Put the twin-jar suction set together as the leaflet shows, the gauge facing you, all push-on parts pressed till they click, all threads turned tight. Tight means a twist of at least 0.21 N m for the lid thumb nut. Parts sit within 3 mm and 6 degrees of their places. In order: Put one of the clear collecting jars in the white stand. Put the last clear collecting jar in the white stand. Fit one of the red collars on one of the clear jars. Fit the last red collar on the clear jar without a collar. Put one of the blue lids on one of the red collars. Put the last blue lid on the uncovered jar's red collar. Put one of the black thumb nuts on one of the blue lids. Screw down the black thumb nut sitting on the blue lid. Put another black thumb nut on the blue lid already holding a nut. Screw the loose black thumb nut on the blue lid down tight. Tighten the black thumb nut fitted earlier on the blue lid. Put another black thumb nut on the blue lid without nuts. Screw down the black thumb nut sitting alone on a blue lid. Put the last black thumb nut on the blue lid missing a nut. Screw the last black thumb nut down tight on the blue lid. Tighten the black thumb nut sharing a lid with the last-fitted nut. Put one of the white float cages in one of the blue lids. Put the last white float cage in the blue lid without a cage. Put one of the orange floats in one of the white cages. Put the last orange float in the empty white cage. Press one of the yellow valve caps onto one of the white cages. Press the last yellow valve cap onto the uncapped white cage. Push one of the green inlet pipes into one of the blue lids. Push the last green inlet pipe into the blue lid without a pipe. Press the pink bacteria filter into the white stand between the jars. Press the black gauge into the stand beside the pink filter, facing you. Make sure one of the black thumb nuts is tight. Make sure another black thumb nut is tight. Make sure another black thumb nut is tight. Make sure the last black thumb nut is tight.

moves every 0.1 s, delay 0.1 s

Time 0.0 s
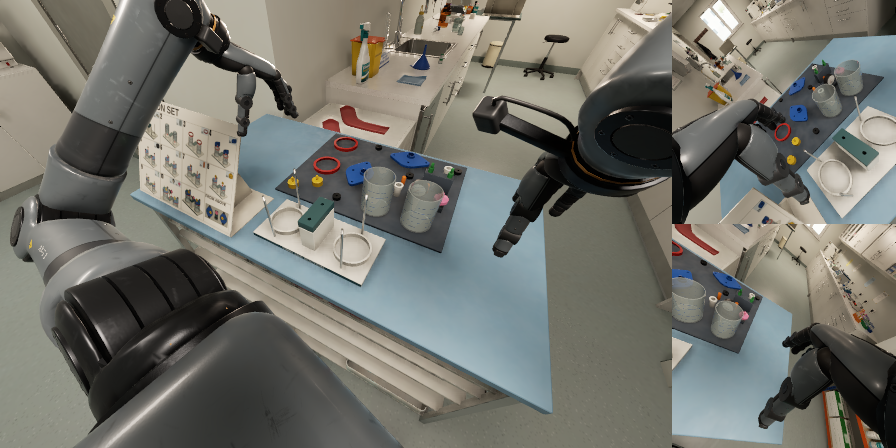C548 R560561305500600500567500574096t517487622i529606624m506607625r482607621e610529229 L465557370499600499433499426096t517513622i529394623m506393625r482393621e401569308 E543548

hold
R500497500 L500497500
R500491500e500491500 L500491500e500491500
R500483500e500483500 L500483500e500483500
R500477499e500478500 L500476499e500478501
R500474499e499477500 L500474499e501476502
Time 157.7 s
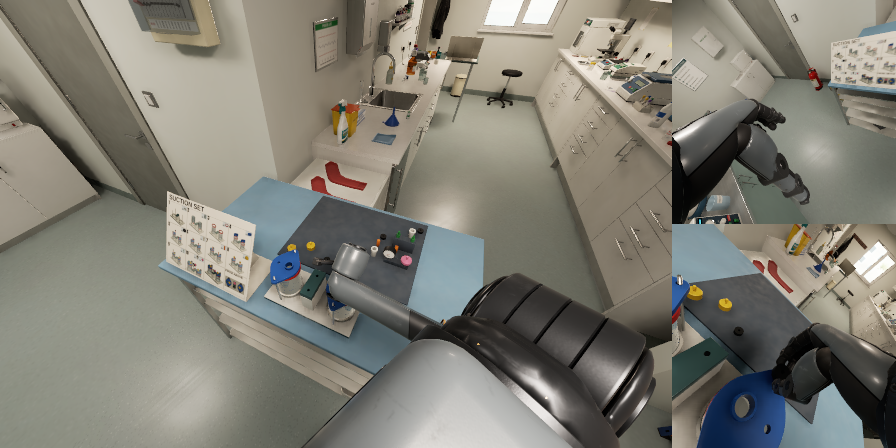C546 R511666362499600500534500594019t516529623i525565624m506563623r487541558e574619278 L355559218500600499562499421096t517513622i529394623m506393625r482393621e407570145 E462545

R500500501500553499500
R499500501499539499500
R499500501499518499500
hold
hold
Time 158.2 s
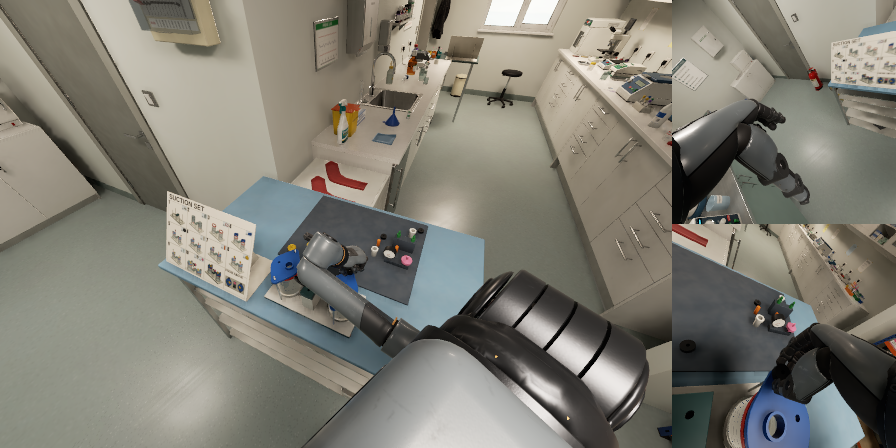C546 R511666362500600500584500554019t516529623i525565624m506563624r487542557e549626280 L355559218501600499562499421096t517513622i529394623m506393625r482393621e407570145 E462545

R500500500500500500500
hold
R500500501
hold
hold
R500500501499498500500t502508498i500495499m500498499
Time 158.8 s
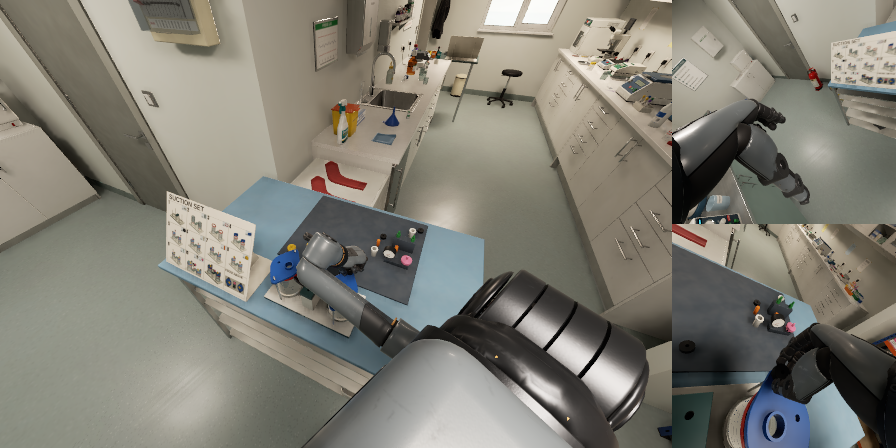C546 R511666362500600501584500553019t517529623i525565624m506563624r487542557e549626280 L355559218501600499562499421096t517513622i529394623m506393625r482393621e407570145 E462545

R500500501499493500500t500501500i500499500m500499500
R500500501500476500500t500499500i500501500m500501500
R500501501500458500500t500499500i500502500m500502500
R500501500500449500500t500499500i500502500m500503500e559483496
R500501499500447500500t500498500i500503500m500503500
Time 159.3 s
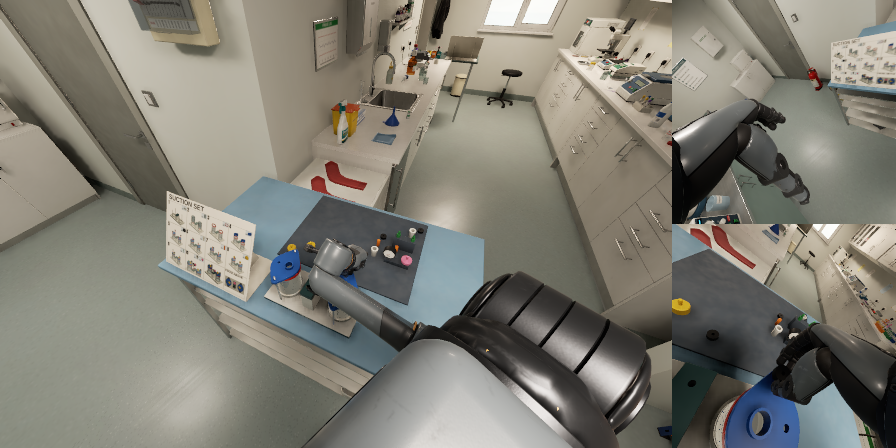C546 R511666362500600500553500585023t517526623i525567625m506564624r487542557e560625278 L355559218501600499562499421096t517513622i529394623m506393625r482393621e407570145 E462545

R500500500500447500500t500496500i500503500m500504500
R500500500499448500500m500503500e554463512
R500500499499448501500t500498500m500503500r500499502
R501500499500448501500i500501500m500502500r500499505
R501500500500447501500m500502500r500499505
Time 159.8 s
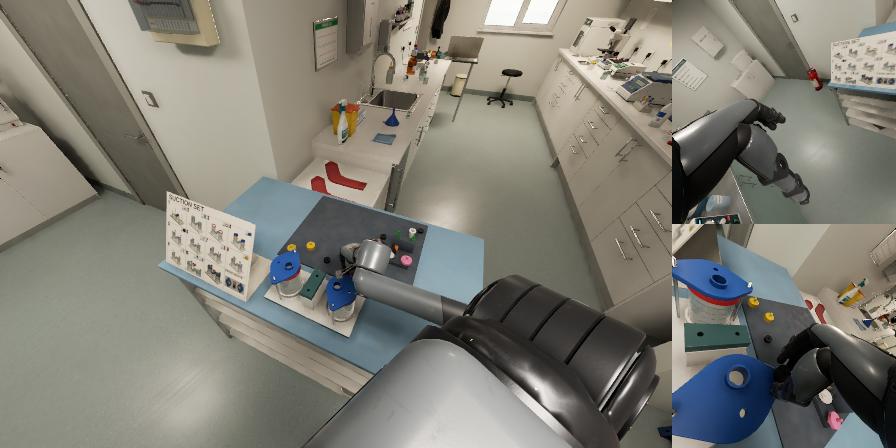C546 R510666361501600500458500591031t517522623i526570625m506569624r487541558e589607283 L355559218501600499562499421096t517513622i529394623m506393625r482393621e407570144 E462545

R500499500499449501500i500501500r500499506
R501499502499459501500r500499505
R501499503500470501500r500500504e494443546
R501499502500475500500
R503498502500476499500
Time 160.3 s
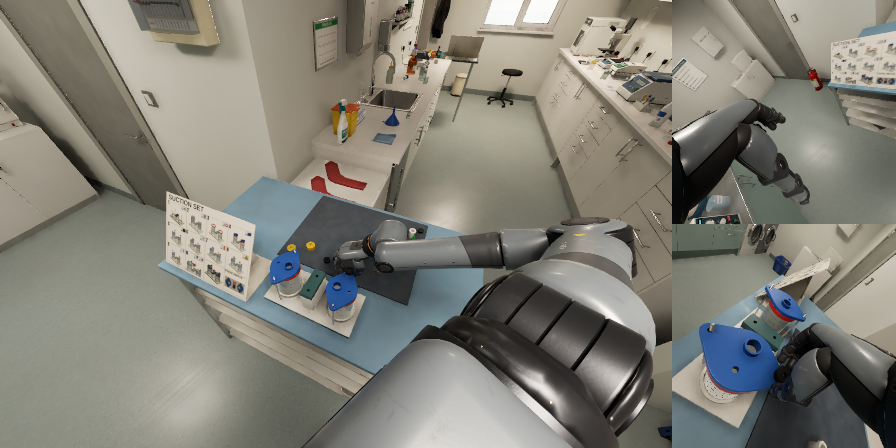C546 R510666361500600500406500535032t516522624i526571625m506571624r487540566e597575309 L355559218500600499562499421096t517513622i529394623m506393625r482393621e407570144 E462545

R504499502500475500500
R501499501499473500500
R499499500499472500500e493521502
R499498500499474500500
R500499499499484500500
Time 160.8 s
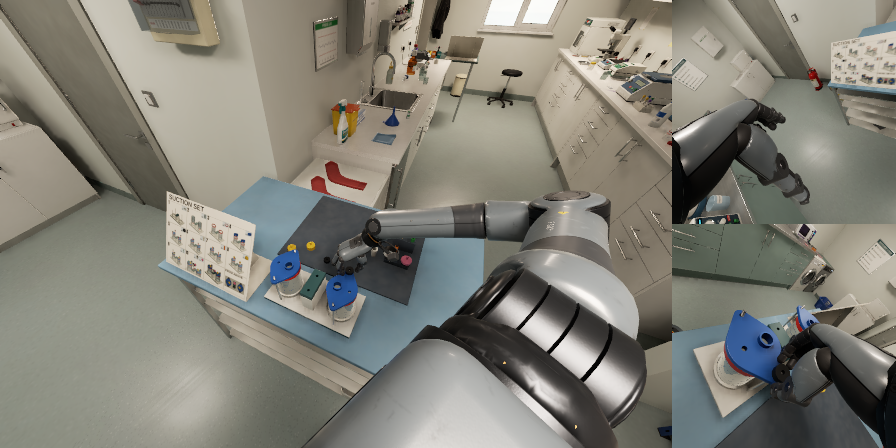C546 R511666361500600501401500487032t516522624i526571625m506571624r487540567e591569318 L355559218501600499562499421096t517513622i529394623m506393625r482393621e407570144 E462545

hold
hold
R500500500
Rt500504500i500496500m500497500
Rt500505500i500495500m500496500
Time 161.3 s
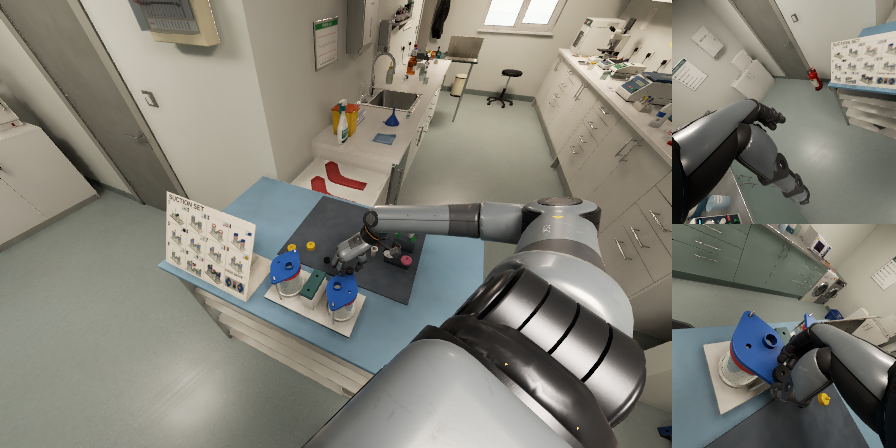C546 R511666361500600500402500478032t516522624i526571625m506571624r487540567e590572318 L355559218501600499562499421096t517513622i529394623m506393625r482393621e407570145 E462545

R500500500499501500500t500505500i500495500m500496500
R500500500499503500500t500504500i499495500m500496500
R500500500500507500500t500504500i499495500m500496500
R500500500501516500500t500499500i500499500m500496500
R501500501501524499500m500496500
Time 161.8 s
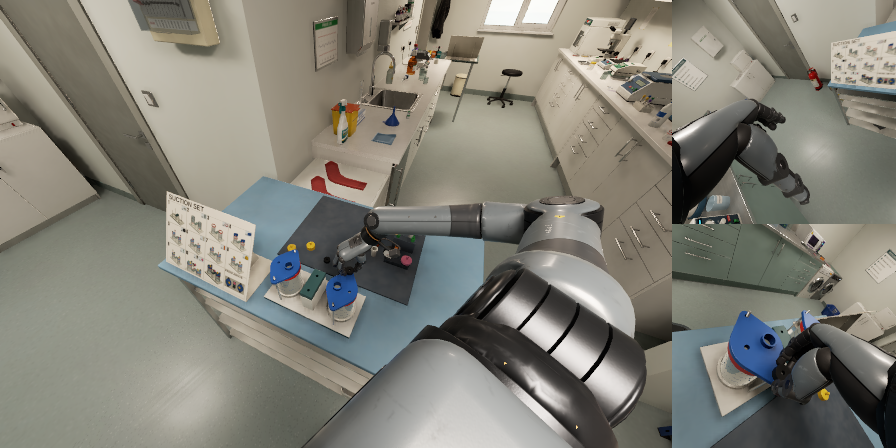C546 R511666361500600499401500487021t516527624i525565625m506565624r487540567e591572318 L355559218501600499562499421096t517513622i529394623m506393625r482393621e407570144 E462545

R501501501500528500500t501506499i500496499m500499500e509487494
R500501500500528501500t501512497i499492498m500497498r500500497e512502486
R499500499500528501500t502517495i499489497m500494497e515521475
R499500499500528500500r500500497
R499500499500528500500t504516496r500500497
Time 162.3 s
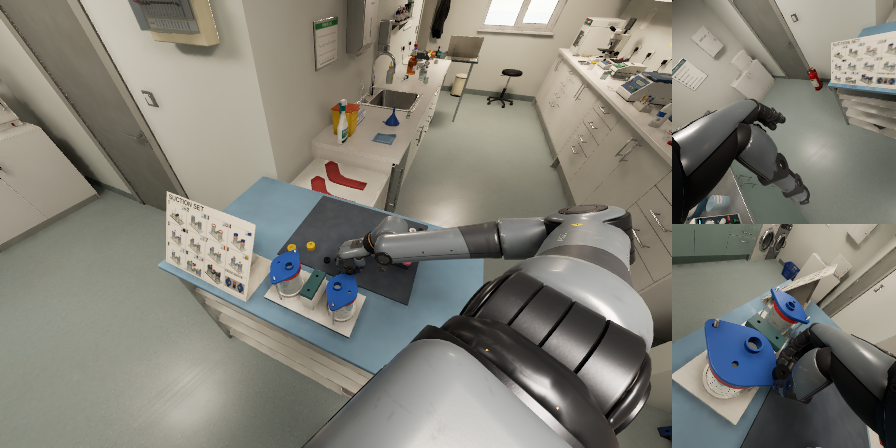C546 R511666361500600499407501537019t515528623i525564625m506563624r487541564e596571312 L355559218501600499562499421096t517513622i529394623m506393625r482393621e407570144 E462545

R498500499501535500500r500500497
R499500499501545500500r500500497
R500500500501551500500
R499500500501553499500r500500497
R499500500501553499500
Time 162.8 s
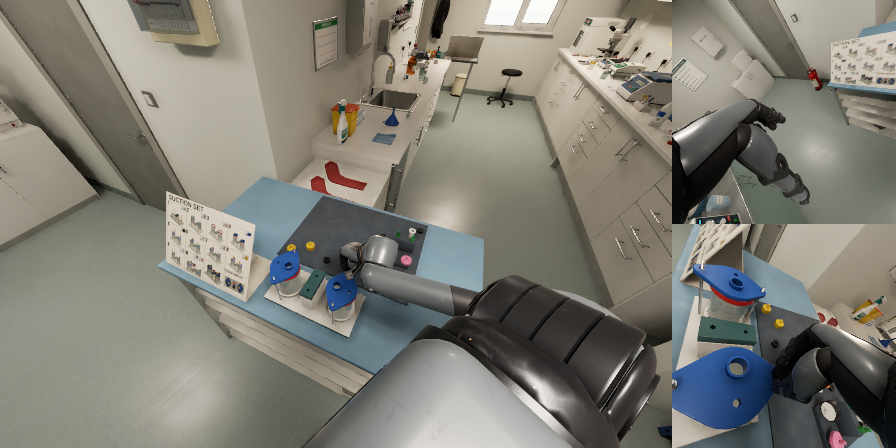C546 R511666362499600499460501592019t515528623i525564625m506563624r487541560e593601287 L355559218501600499562499421096t517513622i529394623m506393625r482393621e407570145 E462545

R499500501500552499500e448542482
R499500501500552499500r500501498
R500500501500552499500
R500500501500553499500e440520505
R500500501500552499500t504517495r500502499
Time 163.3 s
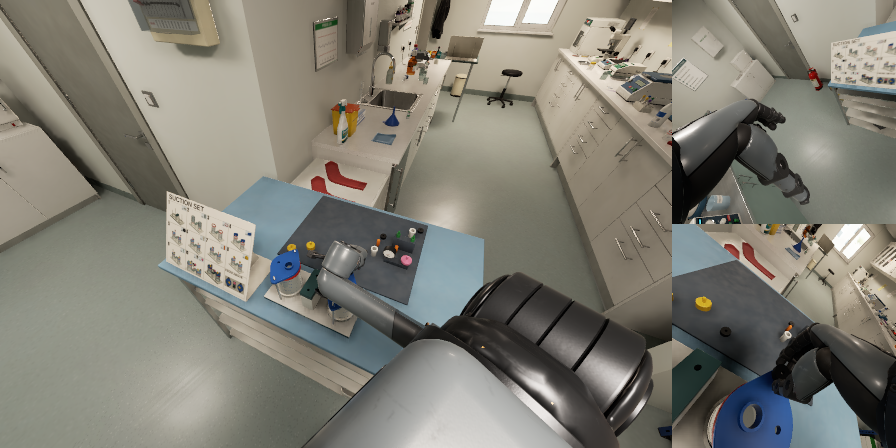C546 R511666362499600500554501584019t516528623i525564625m506562624r487541557e565623277 L355559218500600499562499421096t517513622i529394623m506393625r482393621e407570145 E462545

R499500500500537499500
R499500500499516499500
hold
hold
R500500500500498499500t504514496m500496498
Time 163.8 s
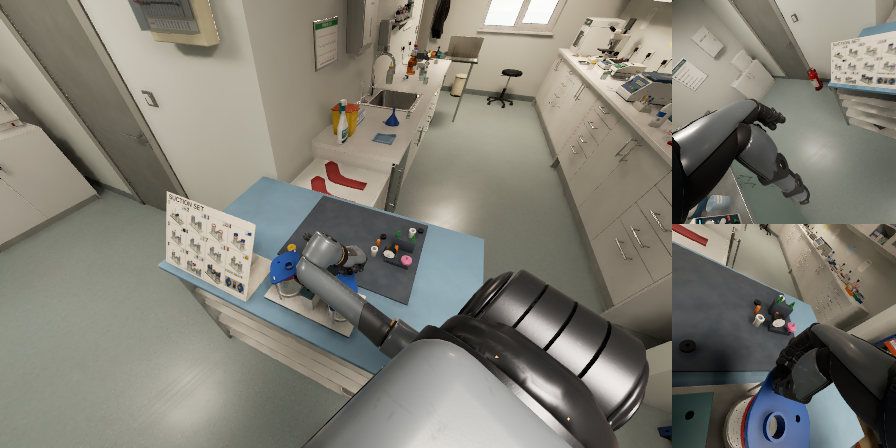C546 R511666362500600500584500554018t516529623i525564625m506563624r486543556e548626280 L355559218501600499562499421096t517513622i529394623m506393625r482393621e407570145 E462545

R500500501500493499500t502507499i500496499m500498499
R500500501499476500500t499500500i500501500m500501500
R500500501499458500500t499499500e549490495
R500500500500449500500t500499500i500502500m500502500
R500501499499447500500t500498500i500502500m500502500
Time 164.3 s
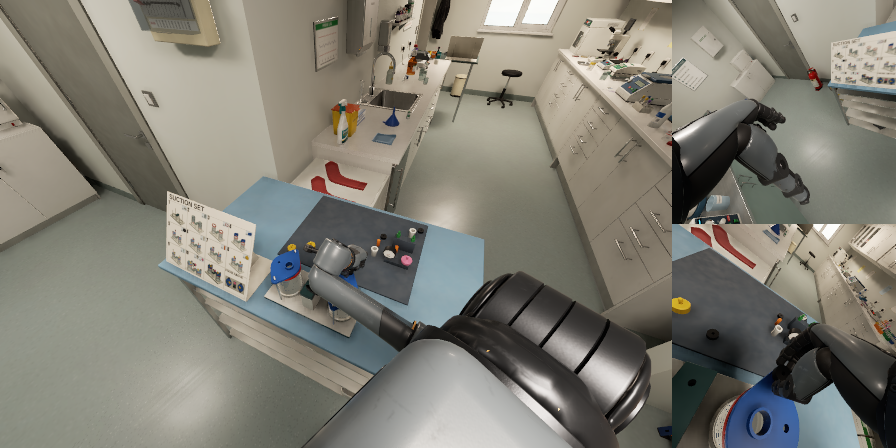C546 R511666362501600500553500585022t515526624i525566625m506564624r486543556e560625279 L355559218501600499562499421096t517513622i529394623m506393625r482393621e407570145 E462545

R500501499499447501500t500497500i500504500m500504500e558471504
R500500499499447501500t500495499i500505499m500506500r500498504
R500500499500448501500t501496500i500504500r500499505
R500500500500448501500t501499500i500502500r500499505e544448532
R501499500499448501500r500499506
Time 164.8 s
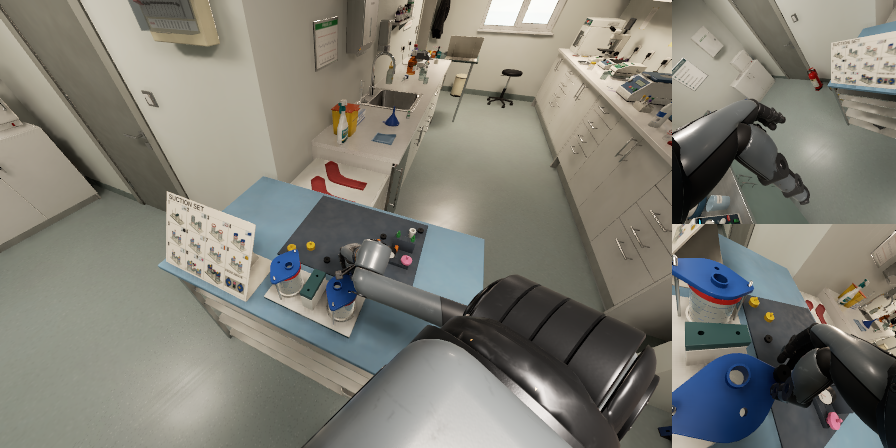C546 R510666361501600500458501591033t516521623i526571625m506571624r487542560e588608283 L355559218501600499562499421096t517513622i529394623m506393625r482393621e407570145 E462545

R500499500499451501500r500499505
R501499501499459501500r500499504
R501499502499468501500m500500501r500499502
R502498502499473501500e487449541
R503498502500474500500r500500501
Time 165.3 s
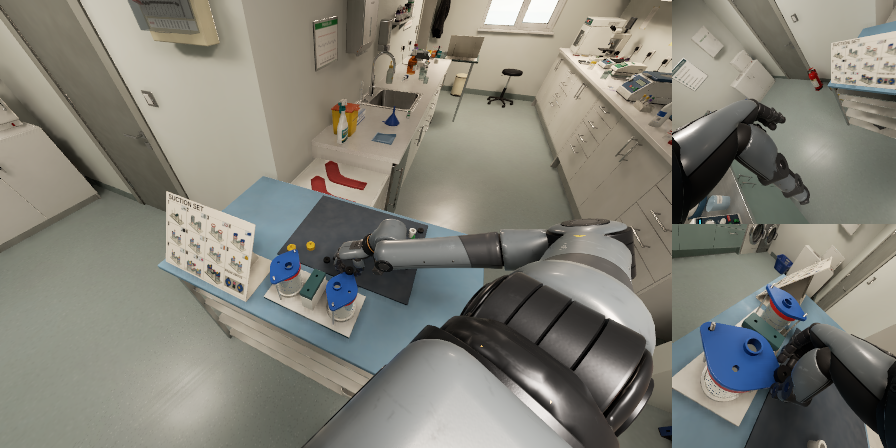C546 R510666361501600500406501534033t516522624i526571625m506571625r487540566e597575308 L355558218500600499562499421096t517513622i529394623m506393625r482393621e407570144 E462545

R503499503500473499500
R500499501499471500500e491511507
R499499499499470501500e493528499
R500499499499476500500
R500499499499489500500
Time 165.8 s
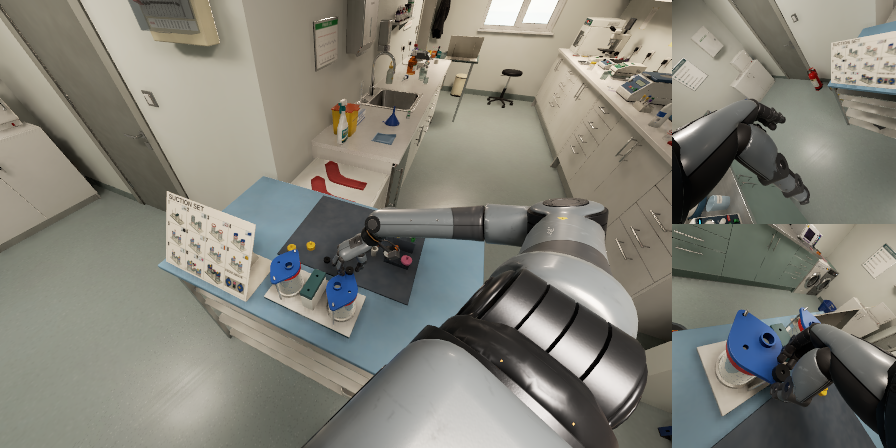C546 R511666361500600500401500483032t516522624i526571625m506571625r487540567e591572317 L355559218501600499562499421096t517513622i529394623m506393625r482393621e407570144 E462545

R499499500499497500500
hold
hold
R500500500500501500500t500505500i499494500m500494500
hold
